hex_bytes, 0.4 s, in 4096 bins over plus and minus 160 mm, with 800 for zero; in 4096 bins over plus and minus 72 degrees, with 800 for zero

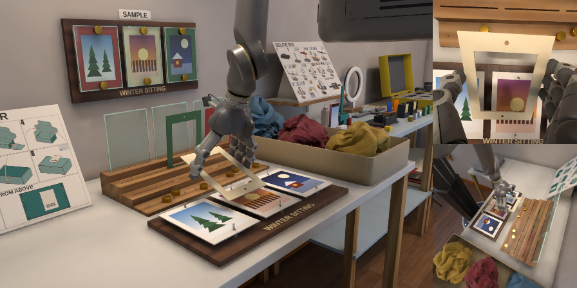R -1 286 906, -25 93 28, 73 -1 69, 136, tips 0 -81 176, 30 78 178, 0 78 178, -30 78 178. Camera 401, -1 25 97, 100 3 0

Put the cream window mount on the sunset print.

5359578B58026477F834A800800800800800800800800800800800800
